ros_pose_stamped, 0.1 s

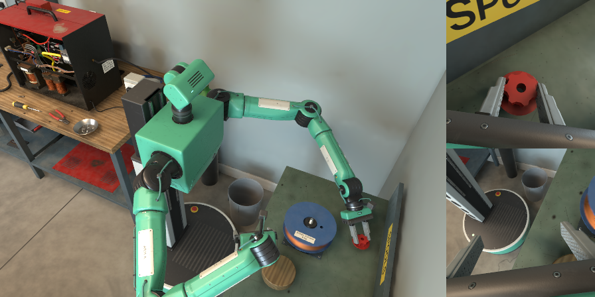R 437 -192 181, -39 59 -71, 84 54 0, 110. L 810 61 36, 50 -53 -68, -73 -69 1, 43. Base. Camera 623 -788 1204, -32 64 -70, 89 45 0
right_pose: {position: {x: 0.4373, y: -0.1921, z: 0.1815}, orientation: {x: -0.442, y: -0.811, z: -0.181, w: 0.337}}
right_gripper: {position: 0.1100}
left_pose: {position: {x: 0.8103, y: 0.0614, z: 0.0359}, orientation: {x: 0.842, y: -0.361, z: 0.366, w: 0.160}}
left_gripper: {position: 0.0428}
base: {forward: 0.0000, left: 0.0000, turn_left: 0.000}

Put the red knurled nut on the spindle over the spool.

right_pose: {position: {x: 0.4371, y: -0.1920, z: 0.1816}, orientation: {x: -0.442, y: -0.811, z: -0.181, w: 0.337}}
left_pose: {position: {x: 0.8038, y: 0.0683, z: 0.0755}, orientation: {x: 0.842, y: -0.361, z: 0.366, w: 0.160}}
left_gripper: {position: 0.0329}
base: {forward: 0.0000, left: 0.0001, turn_left: 0.000}
